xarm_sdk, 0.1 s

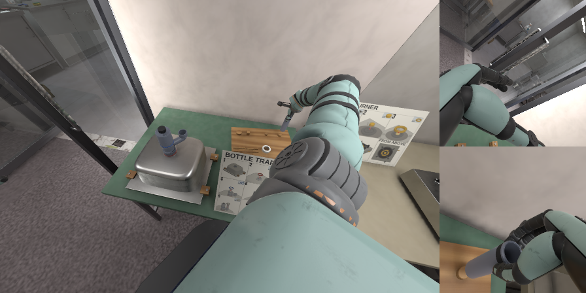R 235 -834 160, 0 0 -100, 16 -99 0, 25, tips 13 20 104, 18 58 105, 3 57 105. L 480 148 432, 43 -90 10, -88 -39 27, 81, tips 13 10 103, 18 -89 104, 3 -89 105. Base. Head -46 49. Camera 72 -58 708, 42 -47 -78, -72 -70 4
right.set_servo_cartesian([234.8, -833.6, 160.4, -179.9, -0.3, 9.3])
right.set_gripper_position(267)
right.move_thumb(13.0, 19.6, 104.4)
right.move_index(18.1, 57.8, 105.2)
right.move_middle(2.9, 57.3, 105.1)
left.set_servo_cartesian([479.9, 148.5, 432.3, 70.3, -73.3, 44.4])
left.set_gripper_position(850)
left.move_thumb(12.7, 10.3, 103.3)
left.move_index(17.8, -89.0, 104.3)
left.move_middle(3.4, -89.5, 105.3)
base.move(0.0, 0.0, 0.0)
head.move(-46.0, 48.8)

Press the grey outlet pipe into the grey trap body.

right.set_servo_cartesian([234.8, -833.4, 160.1, -179.8, -0.3, 9.4])
right.set_gripper_position(111)
right.move_thumb(13.9, 31.2, 101.4)
right.move_index(17.6, 49.1, 103.1)
right.move_middle(3.2, 54.5, 104.4)
left.set_servo_cartesian([480.3, 148.1, 432.3, 70.1, -73.3, 44.6])
base.move(0.0, -0.1, 0.0)
head.move(-45.9, 48.8)
